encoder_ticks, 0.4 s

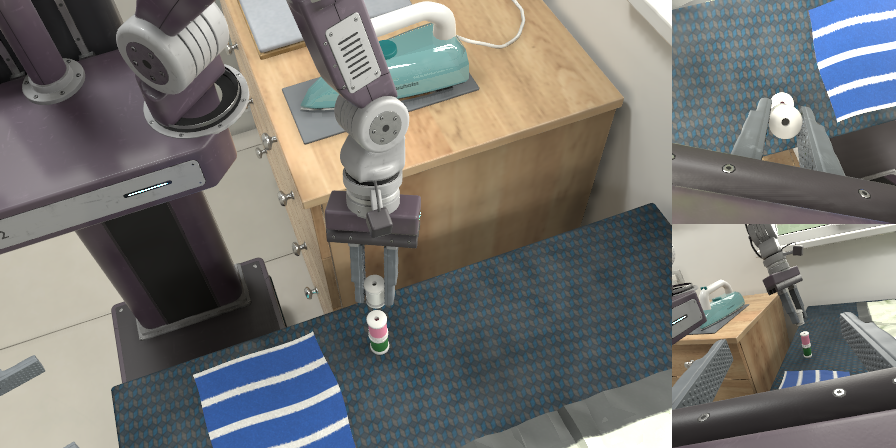R joints 14 68 72 63 105 32, 436 -52 275, -28 96 -8, 96 29 4, 110. L joints 40 32 131 61 19 54, 352 333 139, 28 -14 -95, -45 -89 0, 27. Torso joints 678. Camera 810 219 954, -58 10 -81, 31 95 -10
2211,2825,2869,2760,3243,2412,110,2503,2416,3537,2747,2267,2662,27,678

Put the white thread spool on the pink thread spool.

2211,2824,2871,2759,3243,2411,110,2483,2488,3521,2935,2243,2490,24,678
